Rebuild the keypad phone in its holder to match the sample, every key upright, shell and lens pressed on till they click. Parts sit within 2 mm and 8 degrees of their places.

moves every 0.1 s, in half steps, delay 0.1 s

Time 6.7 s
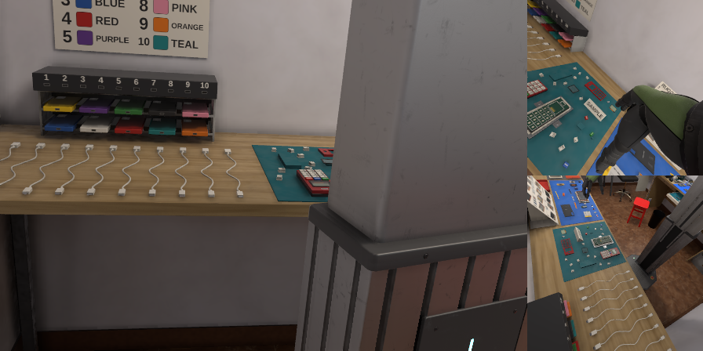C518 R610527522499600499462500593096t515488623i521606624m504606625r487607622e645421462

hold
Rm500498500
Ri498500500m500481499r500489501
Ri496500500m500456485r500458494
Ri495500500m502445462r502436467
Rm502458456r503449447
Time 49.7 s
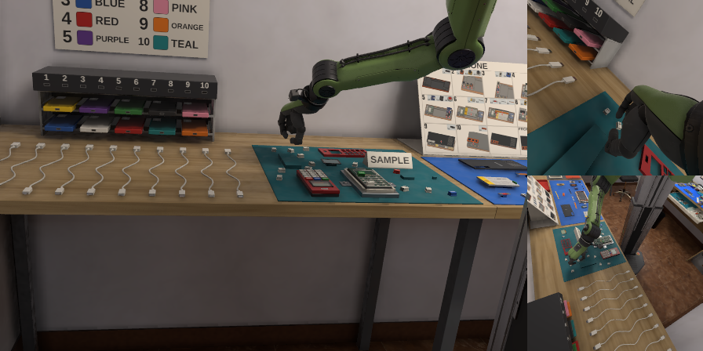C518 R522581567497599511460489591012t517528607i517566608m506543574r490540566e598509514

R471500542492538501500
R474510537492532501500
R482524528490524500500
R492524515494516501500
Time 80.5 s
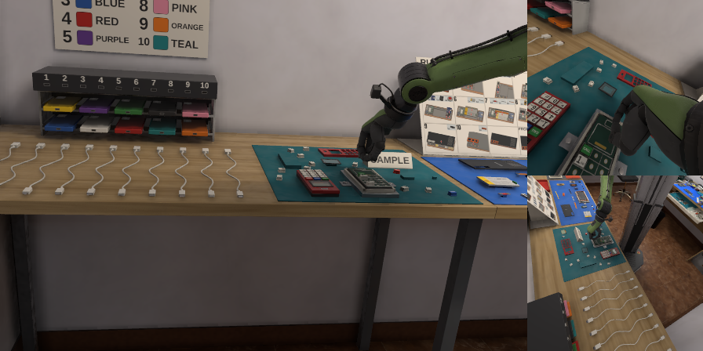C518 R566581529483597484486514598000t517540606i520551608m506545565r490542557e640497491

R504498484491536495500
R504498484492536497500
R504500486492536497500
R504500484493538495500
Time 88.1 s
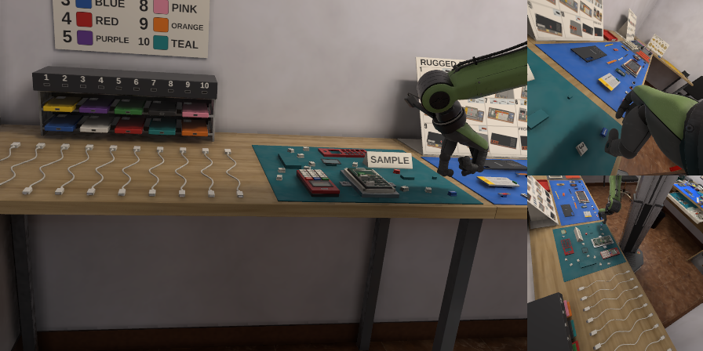C518 R611580507501600505596497529012t517528606i518567608m507543574r490540566e646498477

hold
Rt504502501i499503502m500500501
Rt525514502i499517509m499499515r500499507
Rt543532495i501551505m497528545r498508533
Rt544549482i507562494m497581544r495549553
Rt523556470i510555481m499602515r492593532
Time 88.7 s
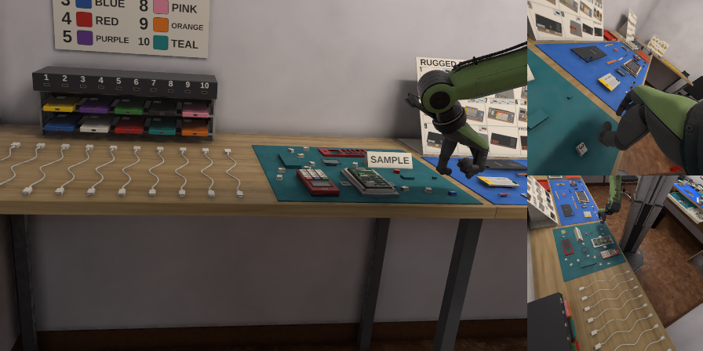C518 R611580507501600505596497529011t541539609i516587618m505544594r491539577e646498477

Rt497549468i508529482m501578487r491591502
Rt488530479m501534482r499555482
Rt490512492i500499501m500508494r501515491
Rt498495505i494477519m499479513r502495504
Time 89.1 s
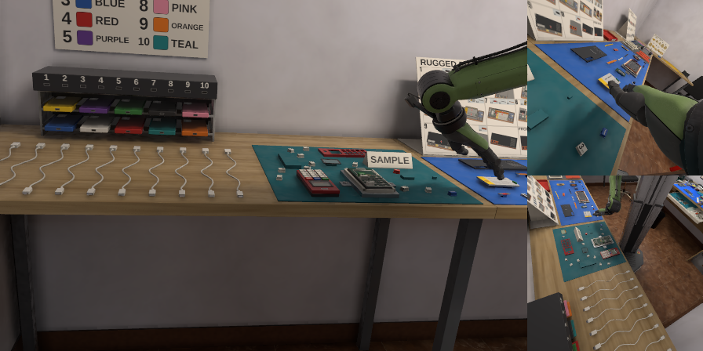C518 R611580507501600505596497529027t560602573i526642598m504647608r482637605e646498477

Rt495478513i491445530m499431515r503457516
Rt484464514i492420522m501403482r505415497
Rt471455503i497433508m503423454r507415460
Rt472464495i500462498m502465454r505448451
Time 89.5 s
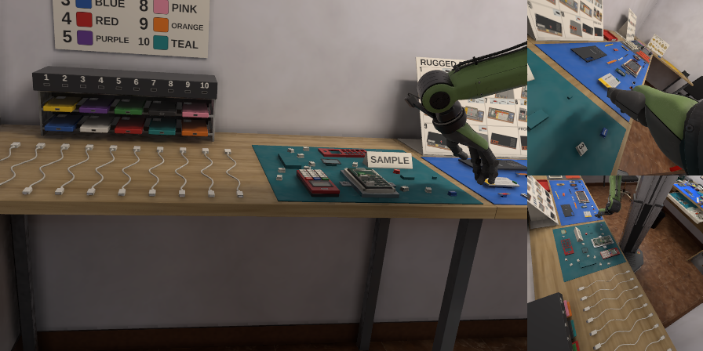C518 R611580507501600505596497529000t551583587i517591628m504579622r485592620e646498477

Rt481477493i501487498
Rt491489497i500495499m500499493r500498490
Rt496495499r500500494
R486498500500502500500t497497499i500495499r500500495
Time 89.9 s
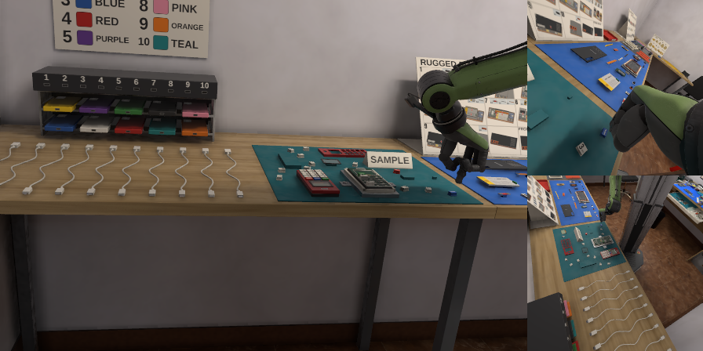C518 R611580507501600505596497529000t524548581i517553626m506544576r490540571e646498477

R460494500500506502500t498498499
R433494500499510504500
R419494502499514504500
R413494503499514504500
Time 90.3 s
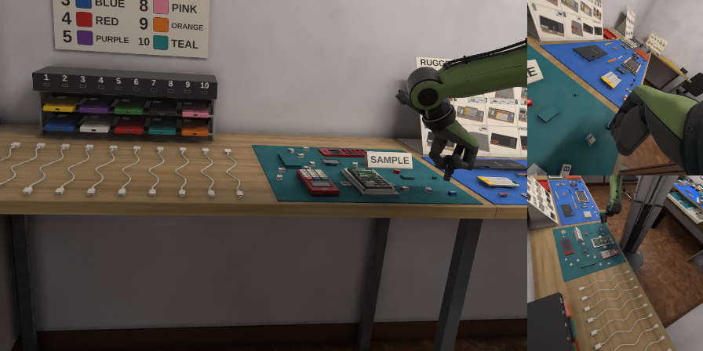C518 R603579507500600505597498525000t521544581i517547624m506543575r490540566e641502477

R408496504499514504500
R408496504497514504500
R408492504497514504500
R421492502497512504500
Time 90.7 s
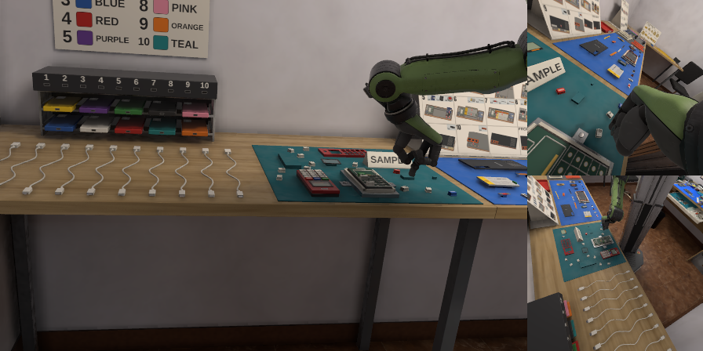C518 R584578508498600505599501515000t521544580i517547624m506543575r490540566e624509477

R443496502499508504500
R467498501500504502500
hold
R498500498
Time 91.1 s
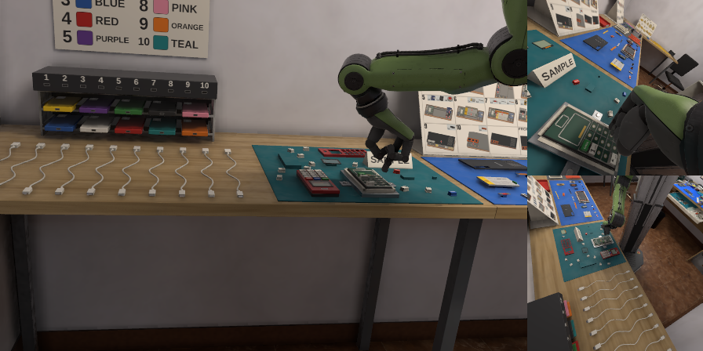C518 R571577509496600504600504508000t521544580i517547624m506543575r490540566e612511478

hold
hold
hold
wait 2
R498512500500500500500
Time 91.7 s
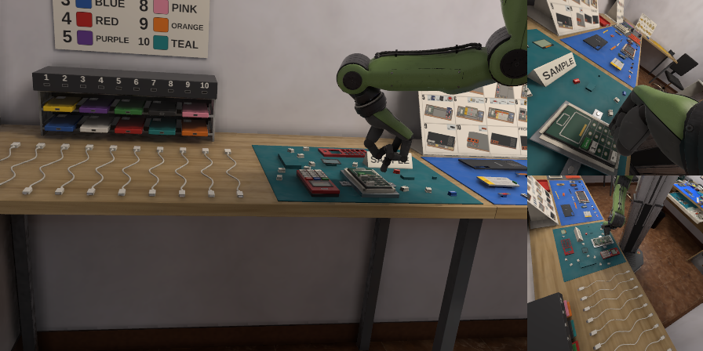C518 R570577508496600503600504508000t521544580i517547624m506543575r490540566e612511478

R498524502500500502500
R498522502
R500514500500500500500
R500506500
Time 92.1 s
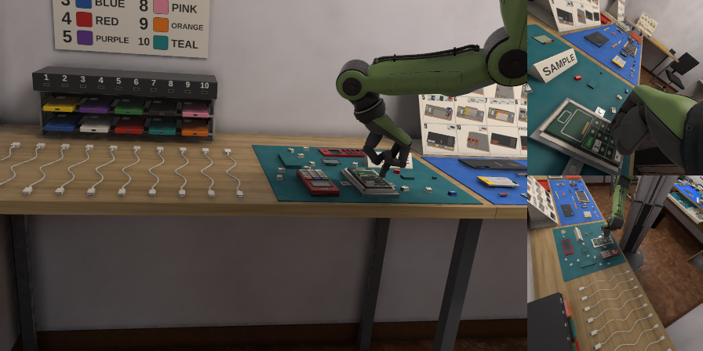C518 R570581509495600503600505508000t521544580i517547624m506543575r490540566e611511478

R500502500500500500500
hold
R500498500
R500496500
R500490500
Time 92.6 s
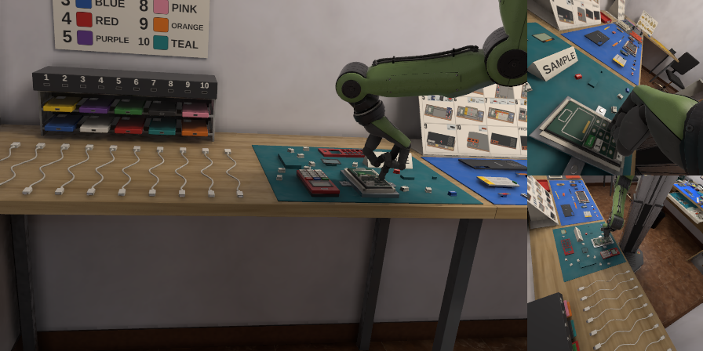C518 R570581509495600503600505508000t521544580i517547624m506543575r490540566e610511478

R500482498
R502476498502500498500
R502484500
hold
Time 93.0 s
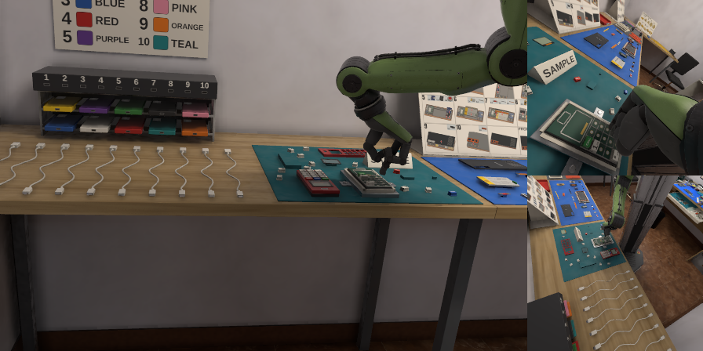C518 R570578509496600503600504508000t521544580i517547624m506543575r490540566e612511478

R500500500
hold
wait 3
R500512500
R500522500498500500500
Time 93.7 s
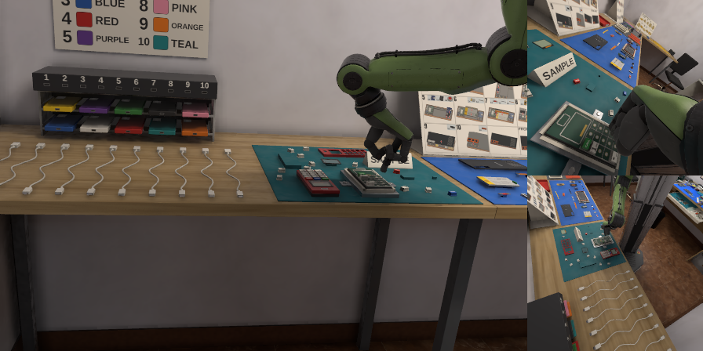C518 R570577509496600504600504508000t521544580i517547624m506543575r490540566e612511478

R500520500
R500512500500500502500
hold
hold
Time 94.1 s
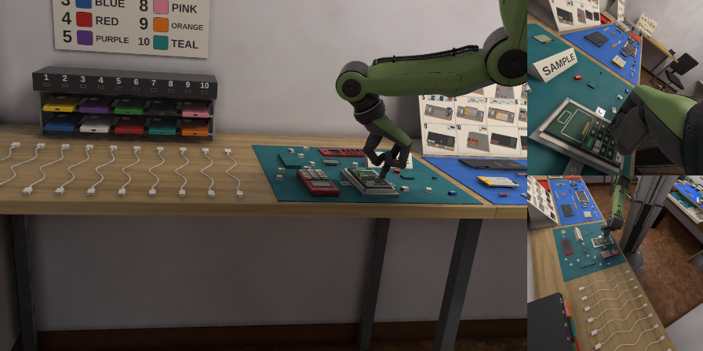C518 R570581509495600503600504508000t521544580i517547624m506543575r490540566e611511478

hold
hold
R500496500
R500492500
R500482500500500498500
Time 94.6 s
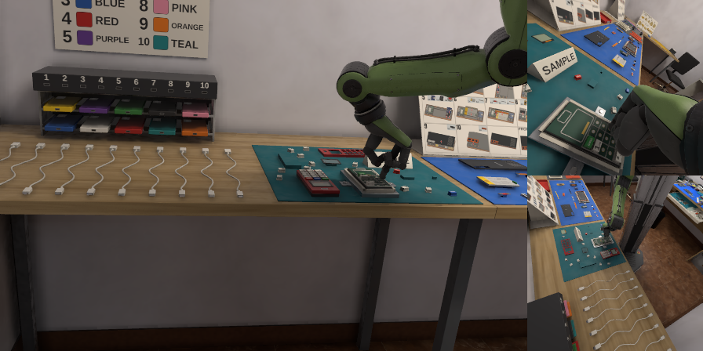C518 R570581509495600503600505508000t521544580i517547624m506543575r490540566e611511478

R500476500
R498484500
hold
hold
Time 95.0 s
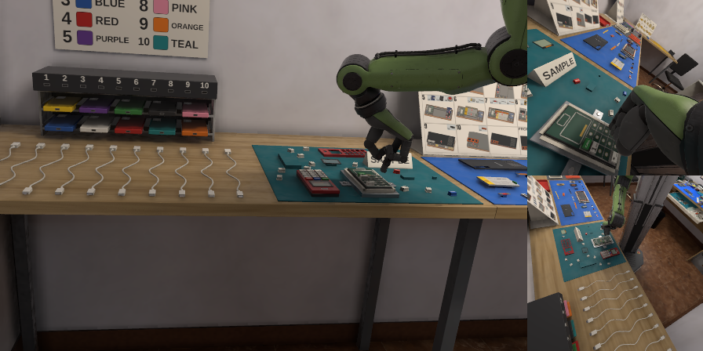C518 R570577509496600503600504508000t521544580i517547624m506543575r490540566e612511478

hold
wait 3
R502510500
R502520498
R502520498500500502500
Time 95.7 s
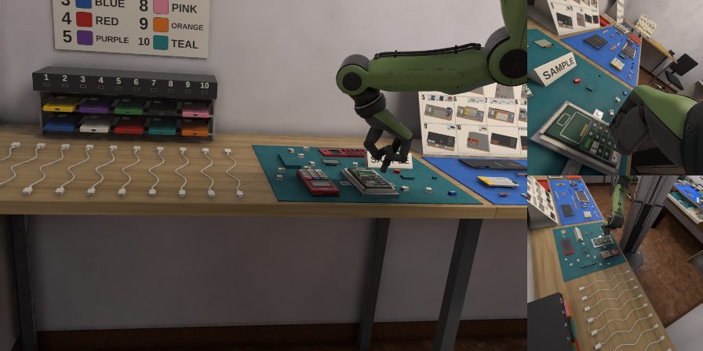C518 R570578509496600503600504508000t521544580i517547624m506543575r490540566e611511478

R500512498
hold
hold
R500500500
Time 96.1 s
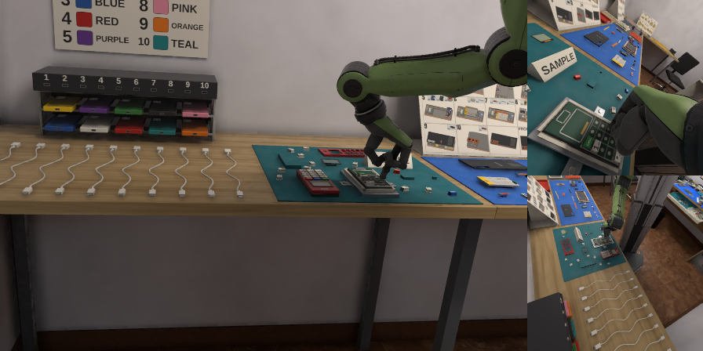C518 R571581508495600503600505508000t521544580i517547624m506543575r490540566e611511478

hold
R500496502
R500490502
R500482500
R500478498
R502484498500500498500
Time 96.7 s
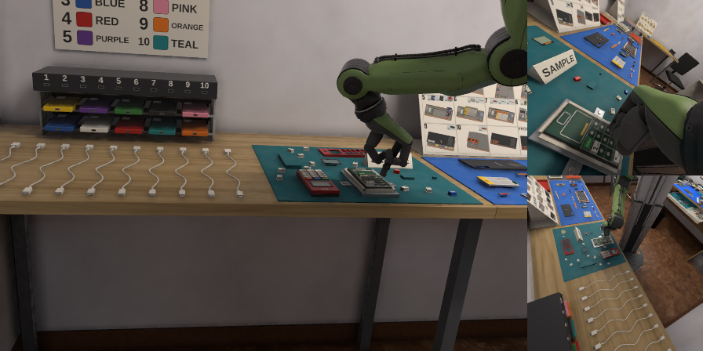C518 R571579509495600503600504508000t521544580i517547624m506543575r490540566e612511478

hold
hold
hold
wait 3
R500492498503500505500
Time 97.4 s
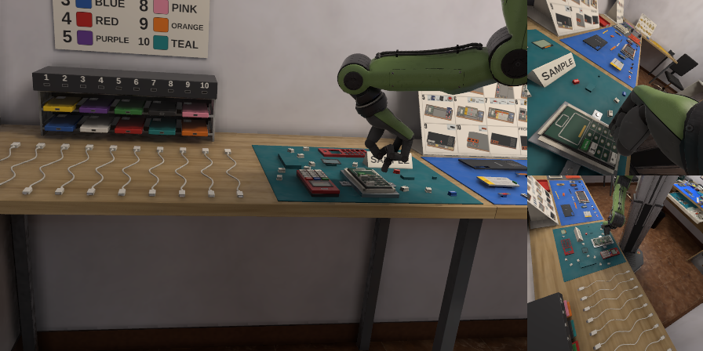C518 R571577508496600503600504508000t521544580i517547624m506543575r490540566e612511478

R500486498505500507500
R500488500505500505500
hold
R500500500500500500500
